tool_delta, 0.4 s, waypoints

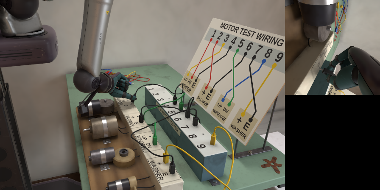R -35 404 839, 82 53 24, -31 5 95, 0, tips 16 37 124, 22 57 126, 7 45 62, -10 43 56, -22 42 51. Base. Camera 489, 0 43 90, 100 0 0

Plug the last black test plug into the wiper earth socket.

R506497490500500500500t505515495i497484493m500500500r500500500l500500500 B500500500
